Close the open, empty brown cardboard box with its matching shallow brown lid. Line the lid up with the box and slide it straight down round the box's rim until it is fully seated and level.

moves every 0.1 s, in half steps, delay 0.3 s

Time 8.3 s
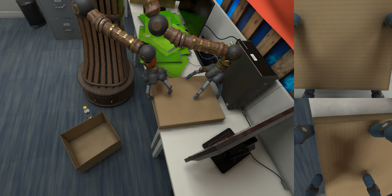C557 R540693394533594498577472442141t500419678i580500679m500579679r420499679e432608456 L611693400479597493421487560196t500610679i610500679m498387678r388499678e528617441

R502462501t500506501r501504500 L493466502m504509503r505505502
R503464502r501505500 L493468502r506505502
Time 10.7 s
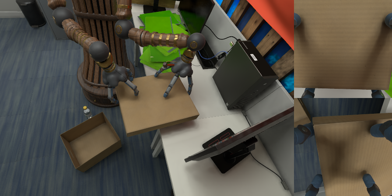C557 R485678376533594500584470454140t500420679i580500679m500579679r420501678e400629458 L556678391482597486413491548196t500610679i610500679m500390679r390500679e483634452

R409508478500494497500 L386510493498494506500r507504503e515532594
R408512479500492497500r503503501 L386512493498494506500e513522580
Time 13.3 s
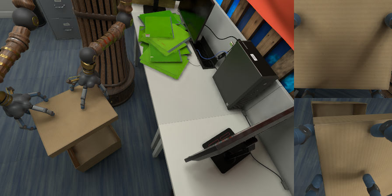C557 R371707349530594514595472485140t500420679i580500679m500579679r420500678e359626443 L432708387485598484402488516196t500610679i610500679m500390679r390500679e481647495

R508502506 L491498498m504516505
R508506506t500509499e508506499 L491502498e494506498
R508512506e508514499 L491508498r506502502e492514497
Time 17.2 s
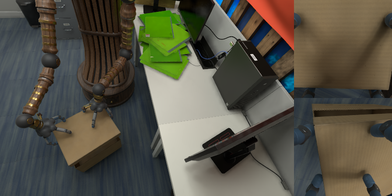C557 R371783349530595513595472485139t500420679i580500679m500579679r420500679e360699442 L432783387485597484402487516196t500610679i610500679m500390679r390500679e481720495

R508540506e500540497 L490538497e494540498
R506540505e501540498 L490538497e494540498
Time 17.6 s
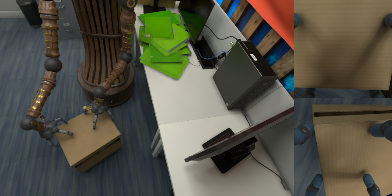C557 R371792349530595513595472485139t500420679i580500679m500579679r420500679e360708442 L432793387485597484402488516196t500610679i610500679m500390679r390500678e481729495

R508540506t500510500e500540500 L491534498e494540498
R506534505e502542501 L490530497e494540498
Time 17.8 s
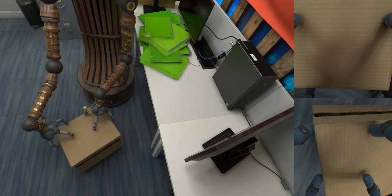C557 R371797349530595513595472485139t500420679i580500679m500579679r420500679e360713442 L432797387485597484402487516196t500610679i610500679m500390678r390500678e481734495

R506526505e502538501 L490522497e492538497
R508520506e502526501 L492516497e494526498
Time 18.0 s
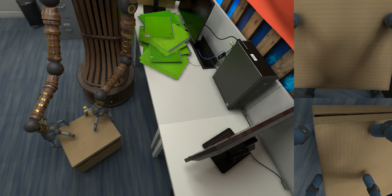C557 R371802349530595513595472485139t500420679i580500679m500579679r420500679e360717442 L432802387485597484402487516196t500610679i610500679m500390679r390500678e481739495

R507514508e501514498 L488510499r507502502e494514498
L488504499
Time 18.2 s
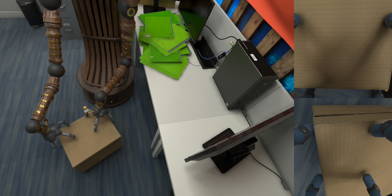C557 R371805349530595513595472485139t500420679i580500679m500579679r420500679e360722442 L432805387485597484402487516196t500610679i610500679m500390679r390500679e481743495

R508504506 L490500497
Rr504502500
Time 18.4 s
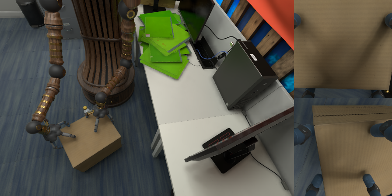C557 R371807349530595513595472485139t500420679i580500679m500579679r420500679e360726443 L432807387485597484402487516196t500610679i610500679m500390679r390500679e481747495

hold
hold
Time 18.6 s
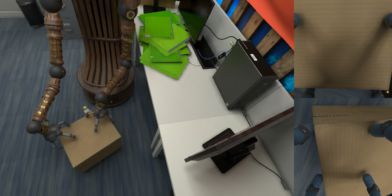C557 R371807349530595513595472485139t500420679i580500679m500579679r420500679e360726443 L432808387485597484402487516196t500610679i610500679m500390679r390500679e481747495

R503508500505502496500 L487494488503504502500
R499514494509504494500 L484492481507504500500m505517506
R500514493511502496500t500509501 L485496484507502500500
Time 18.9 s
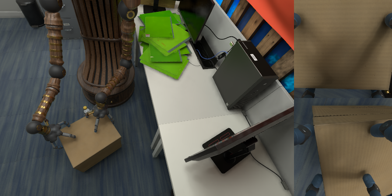C557 R371807349530595513595472485139t500420679i580500679m500579679r420500679e360726442 L432808387485597484402487516196t500610679i610500679m500390679r390500679e481747495

R504514498507502498500 L486500489504502501500
R506512502504502498500 L488502493
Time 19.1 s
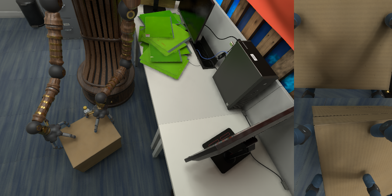C557 R370808349530594514595472484139t500420679i580500679m500579679r420500679e359725441 L432807386485598485402487516196t500610679i610500679m500390679r390500679e478747494

R507510508t500510500r505502501 L491504498500502503500m504518505
R509504512 L492504504r506503503
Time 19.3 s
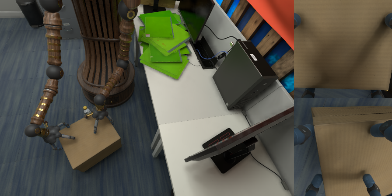C557 R370810347531593518594472482140t500420679i580500679m500579679r420500679e358721436 L432807384486598489402488516196t500610679i610500679m500390679r390500679e473746492

R508502516r504503501 L492500507
R510502517t500511500r504503500 L492498507
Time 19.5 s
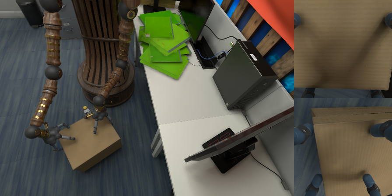C557 R369811347531593519594472482140t500419679i580500679m500579679r420500679e358719434 L431808384486599490402488516196t500610679i610500679m500390679r391499679e472746491

R510504517 L492500507498502503500m504517504r506503502
R509504514500500497500 L491504506
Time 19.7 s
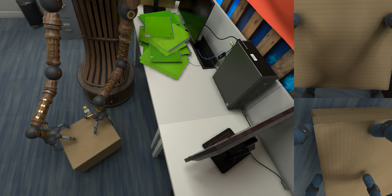C557 R370812347531593519594472481140t500420679i580500679m500579679r420499679e358719434 L432809385486599490402488516196t500610679i610500679m500390679r390500679e472746491

R508504513 L489508504495502504500m504516504
R508506513498502496500t500511499 L489508504
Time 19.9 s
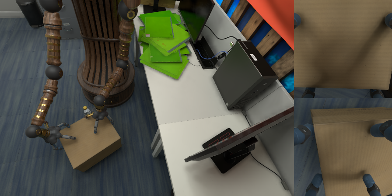C557 R370812349531593519594472482140t500420679i580500679m500579679r420499679e359721436 L432809386486599490402488516196t500610679i610500679m500391679r390500679e473746492

R509506512497502498500 L491508506495502504500
R509506512 L489506504495502504500r506502501
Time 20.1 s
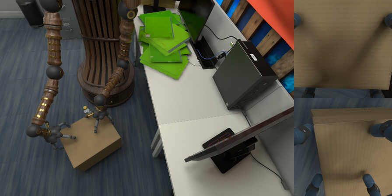C557 R370812350531593518594472482140t500420679i580500679m500579679r420499679e359722438 L432809386486599490402488516196t500610679i610500679m500391679r390500679e475746492

R509506512500500497500r504503499 L490506503
R507508510500500497500 L490506503495502504500m504516504
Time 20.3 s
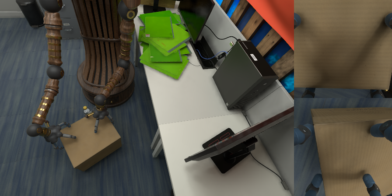C557 R370813350531593517594472482140t500420679i580500679m500579679r420500679e359724439 L432811387486598489402488516196t500610679i610500679m500391679r390500679e477747493

R507508510500502497500 L490506503
R507506510498502499500 L490506503
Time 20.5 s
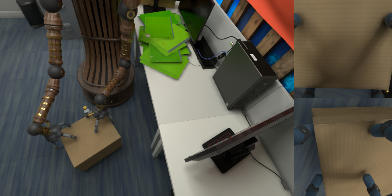C557 R370813351531594516594472482140t500420679i580500679m500579679r420500679e359725441 L432812388486598487402488517196t500610679i610500679m500391679r391500679e478747494

R508506509 L489506502498502503500m503515505
R508504509500500497500t500510500 L490504500
